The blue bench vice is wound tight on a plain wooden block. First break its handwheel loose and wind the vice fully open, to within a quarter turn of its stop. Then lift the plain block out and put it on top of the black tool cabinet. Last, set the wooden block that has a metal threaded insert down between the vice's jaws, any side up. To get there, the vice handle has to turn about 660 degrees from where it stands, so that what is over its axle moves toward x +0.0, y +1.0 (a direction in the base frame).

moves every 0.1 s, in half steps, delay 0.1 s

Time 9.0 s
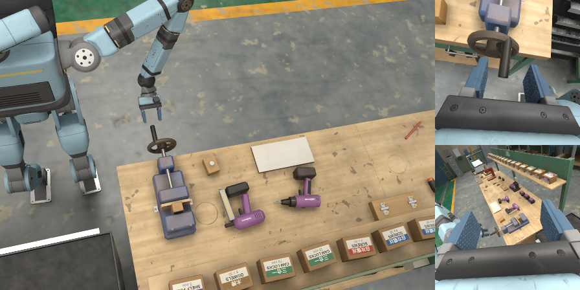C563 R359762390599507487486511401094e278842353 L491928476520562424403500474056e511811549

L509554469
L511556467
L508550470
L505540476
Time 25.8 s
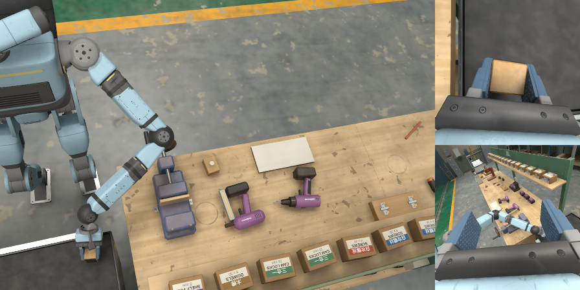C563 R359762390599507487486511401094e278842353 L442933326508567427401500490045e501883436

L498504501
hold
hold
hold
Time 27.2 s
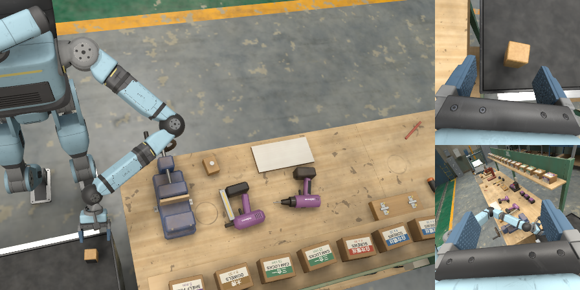C563 R359762390599507487486511401094e278842353 L448918343509566426401500488088e513876449

L579518574496494498500
L576518573496494498500
L576520573497496500500
L578520572497496500500
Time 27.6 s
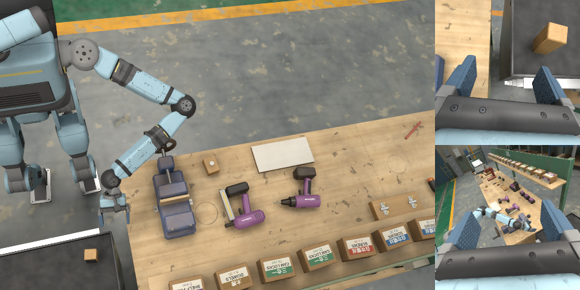C563 R359762390599507487486511401094e278842353 L465922359513564424401501484088e522872469

L578520572496494498500
L577518575496494498500
L579518574497494500500
L578518572497494500500
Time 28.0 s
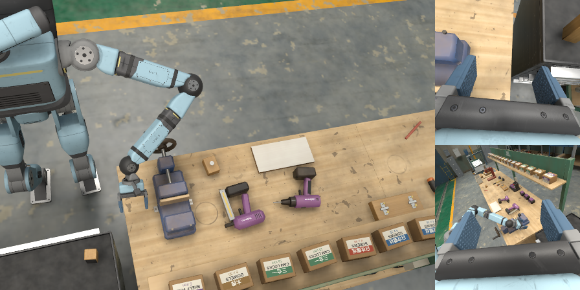C563 R359762390599507487486511401094e278842353 L482926376516562423402501480088e527865490

L576518573497494500500
L578520572496496498500
L578520572496496498500
L578518572497494500500
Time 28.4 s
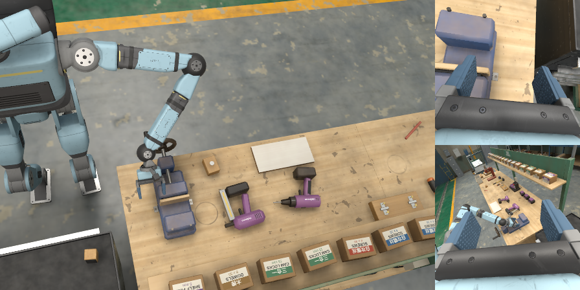C563 R359762390599507487486511401094e278842353 L499930392520559422403501476088e529855507

L576518573496494501500
L576518573494494499500
L578518572496494498500
L578518572497494500500
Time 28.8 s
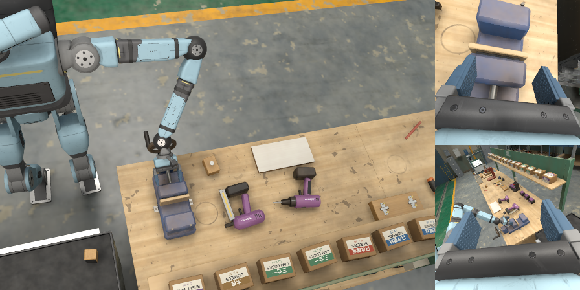C563 R359762390599507487486511401094e278842353 L516934409523557421404501472088e528844519

L577520575497496500500
L577520575496496498500
L576520573496494498500
L576522571497494500500e494486519
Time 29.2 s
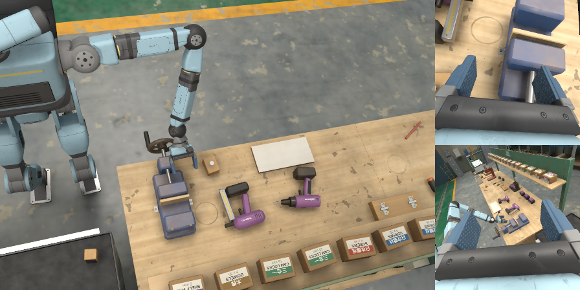C563 R359762390599507487486511401094e278842353 L533938425526554420405501469088e526835525

L576528571497494500500e495496516
L574532570494494499500
L570540568494494499500
L564542560497494500500
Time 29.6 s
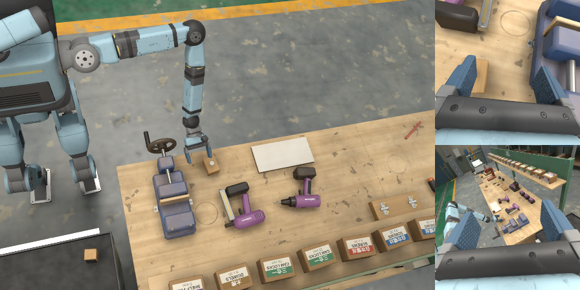C563 R359762390599507487486511401094e278842353 L549944441530552420406501465088e525834528

L547542545497496500500
L530534528
L512522513500498500500
hold
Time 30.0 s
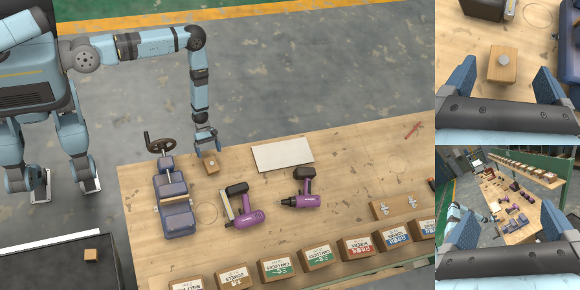C563 R359762390599507487486511401094e278842353 L560953452532550419407500463088e526838525

hold
hold
hold
hold
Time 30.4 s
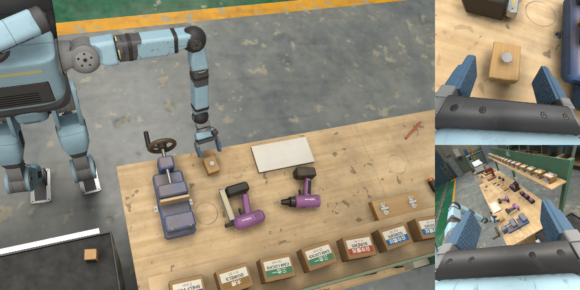C563 R359762390599507487486511401094e278842353 L560954452533550420408500462088e526839525

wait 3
L503518490
L505538484
L507548482
L508550484
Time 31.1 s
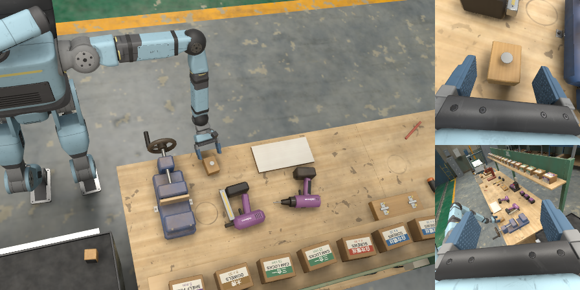C563 R359762390599507487486510401094e278842353 L561958450533550420408500462088e527843522

L507548485
L503540488
L502522493500498497500
L500508497
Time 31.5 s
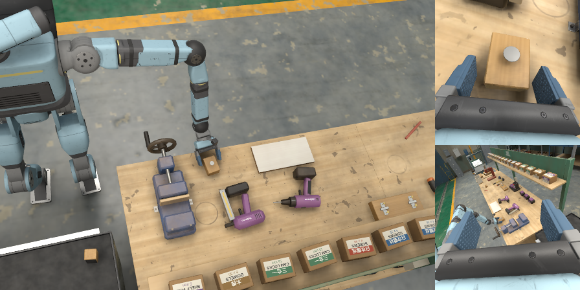C563 R359762390599507487486511401094e278842353 L562968447533550420408500462088e528852517

L500500500500500500500
L500498500500500500460
L500498500500500500460
L500500500500500500460
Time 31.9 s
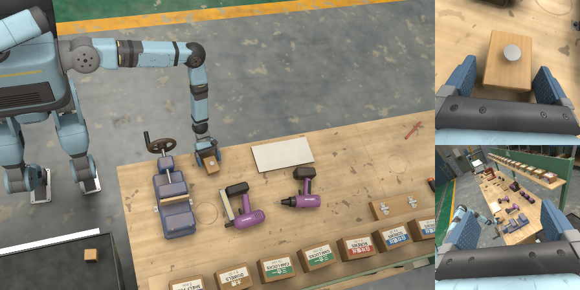C563 R359762390599507487486510401094e278842353 L562969447534550420408501461088e528853516

L500500500500500500460
L500500500500500500490
L500500500500500500490
L500500500500500500490
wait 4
L500476500
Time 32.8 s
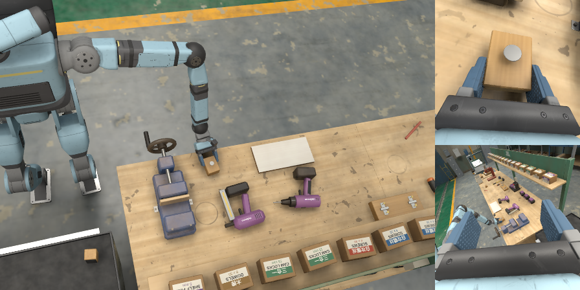C563 R359762390599507487486511401094e278842353 L562969447534550420408501461060e528853516

L500450500497498502500
L498426494489488508500
L493416488479476515500
L493422483471468521500
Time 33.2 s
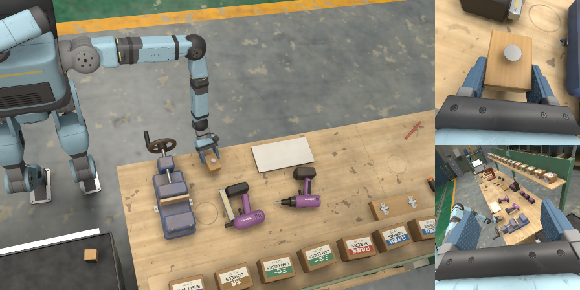C563 R359762390599507487486510401094e278842353 L562957446537547420411494455060e527846520

L493436480466466525500
L493442480466466525500
L493440480464466526500
L490436480466466528500
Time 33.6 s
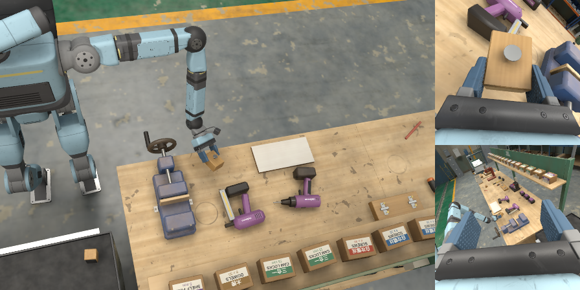C563 R359762390599507487486511401094e278842353 L560942442551535421429465439060e526839524

L489432478467468529500
L486432473464472532500
L485438469465476533500
L480452463466478535500
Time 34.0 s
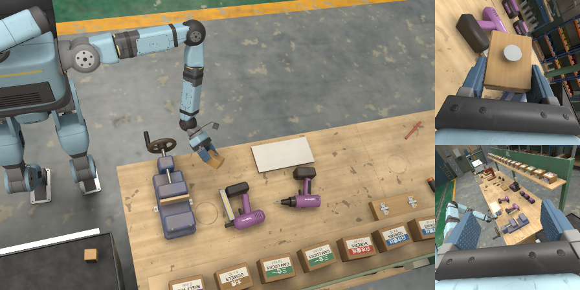C563 R359762390599507487486511401094e278842353 L558928436561528426455435439060e525834528

L475464456466480538500
L470478452468480541500
L471486450471482541500
L469494448471482541500
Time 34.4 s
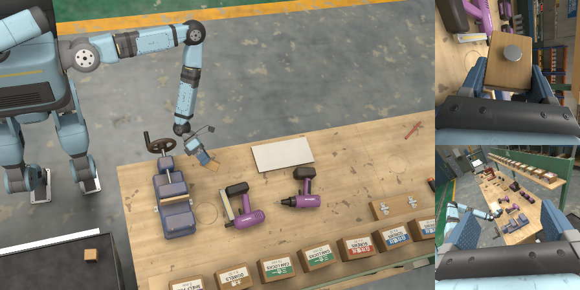C563 R359762390599507487486511401094e278842353 L552921427565528429487412453060e525834528

L467498445469482542500
L468500446473482544500
L468500446476482545500
L467502448481480546500
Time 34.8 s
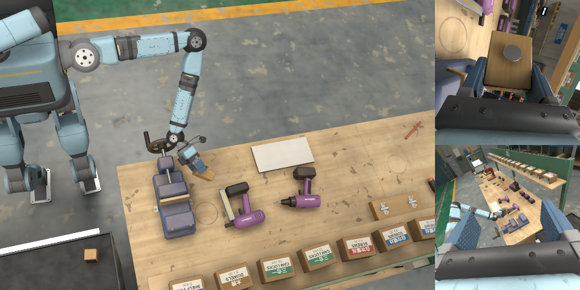C563 R359762390599507487486511401094e278842353 L546920415564535432524406474060e527840523

L468504449485480548500
L466504450487480549500
L467504452489480550500
L469502454492480550500
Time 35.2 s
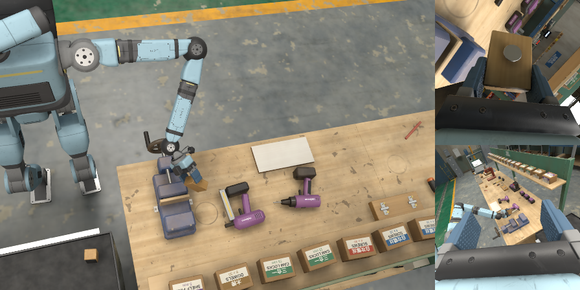C563 R359762390599507487486511401094e278842353 L538922403559550437559420492060e528845517

L469504454495482551500e506512468
L469504454497482550500
L468504456498480551500
L469510461501480552500
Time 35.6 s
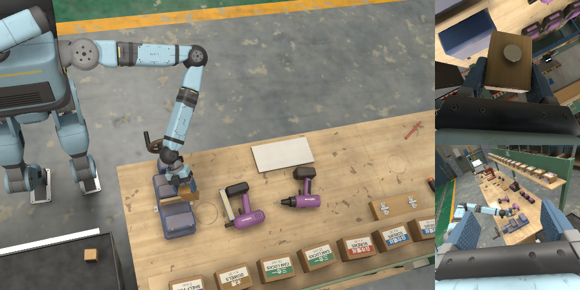C563 R359762390599507487486511401094e278842353 L531923393545568442585448505060e529849510

L473510463501482552500
L475516469502482550500
L478520477504480546500
L485520486507484537500
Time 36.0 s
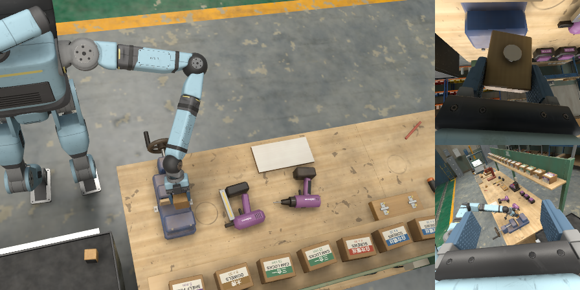C563 R359762390599507487486511401094e278842353 L525926385523582448597485519060e530852503

L491518494506490525500
L496510498502494513500
hold
hold
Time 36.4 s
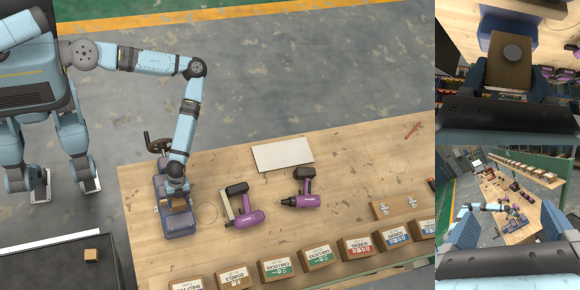C563 R359762390599507487486511401094e278842353 L524929384513587452597500526060e530854499

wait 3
L501500502
L501500504
hold
hold
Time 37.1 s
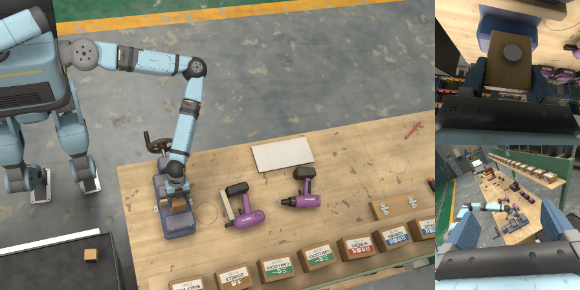C563 R359762390599507487486511401094e278842353 L524929384513587452597500526060e530854499

hold
L500514497501500502500
L500530497
L499540498
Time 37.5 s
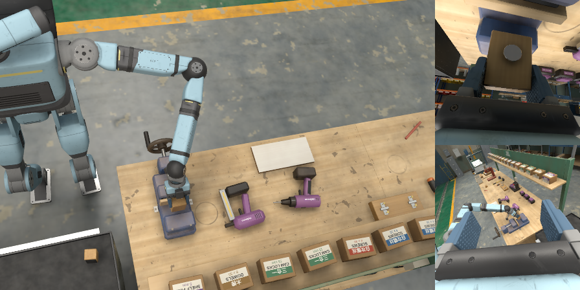C563 R359762390599507487486511401094e278842353 L524931384512587453597500526060e530855499

L499540498
L500542500
L498540501e499506488
L501536502
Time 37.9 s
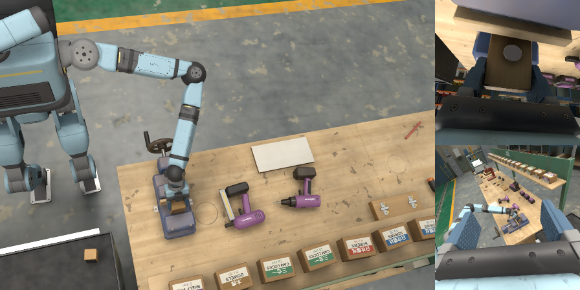C563 R359762390599507487486511401094e278842353 L524941384512587452597500526060e529858496

L500528500
L498526501
L500522500500498500524
L500514500
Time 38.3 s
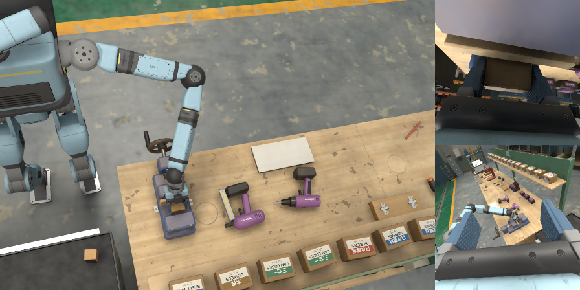C563 R359762390599507487486511401094e278842353 L524947384512587452597500526060e529860494

hold
hold
hold
hold
L501478502
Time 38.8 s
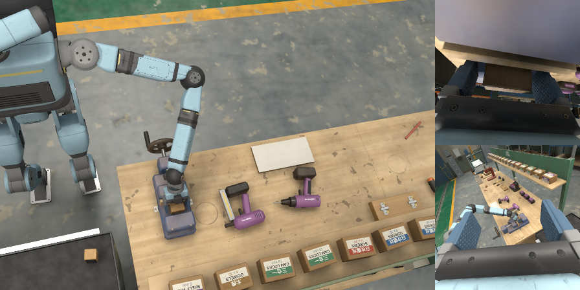C563 R359762390599507487486511401094e278842353 L524948384513587453596500526084e529861493

L500454503500500500510
L493428508
L488412514
L479410523
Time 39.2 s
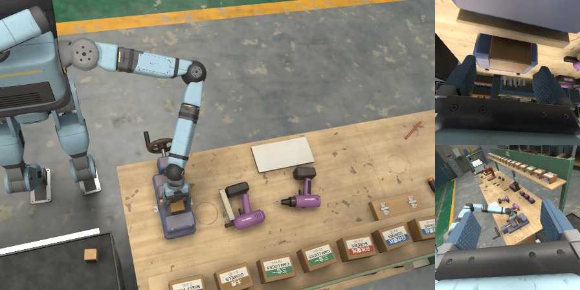C563 R359762390599507487486511401094e278842353 L523936385513587453596500527094e529857497

L472418530
L474436526
L483454517
L493478508
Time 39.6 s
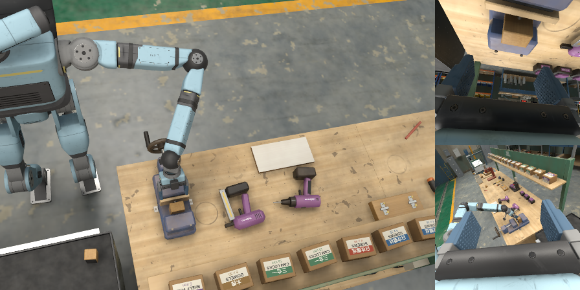C563 R359762390599507487486510401094e278842353 L518920391513587452596500527094e530850505

L498494501
hold
hold
hold
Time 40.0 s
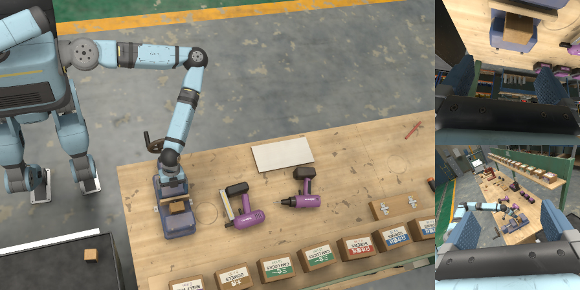C563 R359762390599507487486511401094e278842353 L517918391513587453596500527094e530849507

hold
hold
hold
hold
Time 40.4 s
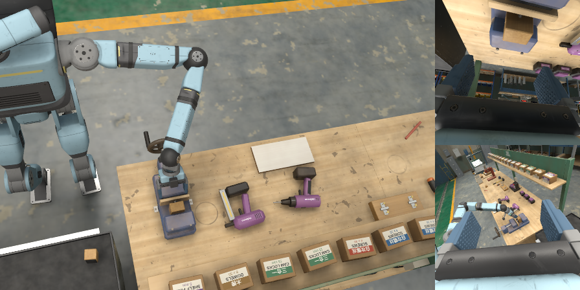C563 R359762390599507487486511401094e278842353 L517918391513587453596500526094e530849507

hold
hold
hold
hold
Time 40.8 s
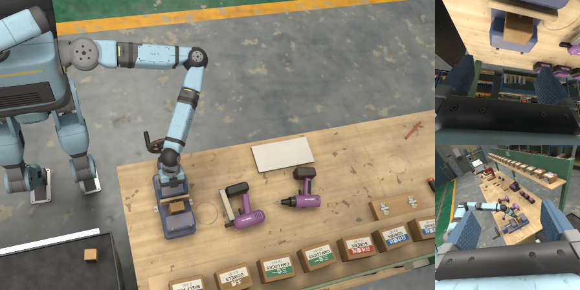C563 R359762390599507487486511401094e278842353 L517918391513587453596500526094e529849507

done
